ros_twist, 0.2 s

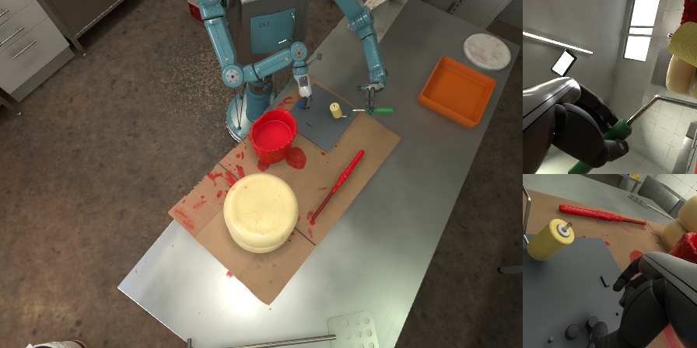R 421 69 77, 6 22 -97, 96 -29 -1, 32, tips 16 14 108, 16 79 109, 7 44 74. L 582 280 135, 87 -41 -26, -1 52 -85, 16, tips 16 -29 124, 21 -60 125, 4 -60 125. Base. Camera 1071 -425 1160, -33 15 -93, 34 94 4

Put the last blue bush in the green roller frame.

right_twist: {linear: {x: -0.064, y: -0.056, z: -0.047}, angular: {x: -0.67, y: 0.17, z: 0.08}}
right_gripper: {position: 0.033}
right_thumb: {thumb_x: 0.000, thumb_y: 0.000, thumb_z: 0.000}
right_index: {index_x: 0.000, index_y: 0.000, index_z: 0.000}
right_middle: {middle_x: 0.000, middle_y: 0.000, middle_z: 0.000}
left_twist: {linear: {x: 0.000, y: 0.000, z: 0.000}, angular: {x: 0.00, y: 0.00, z: 0.00}}
left_gripper: {position: 0.001}
left_thumb: {thumb_x: 0.000, thumb_y: 0.000, thumb_z: 0.000}
left_index: {index_x: 0.000, index_y: 0.000, index_z: 0.000}
left_middle: {middle_x: 0.000, middle_y: 0.000, middle_z: 0.000}
cmd_vel: {linear: {x: 0.000, y: 0.000}, angular: {z: 0.00}}
